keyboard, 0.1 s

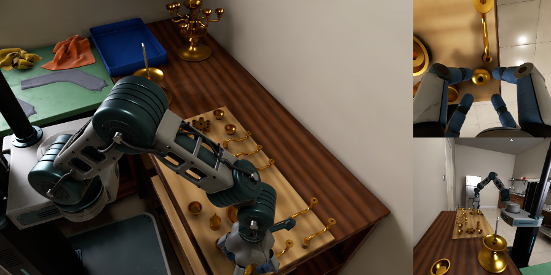R 92 787 324, 0 100 0, -43 0 -90, 54, tips 0 -36 158, 38 0 158, 0 38 158, -37 0 158. Base. Camera 853, -1 72 69, 100 1 0

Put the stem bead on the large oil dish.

> f5 x5 thumb 0 3 -1 index -3 0 -1 middle 0 -4 -1 ring 4 0 -1
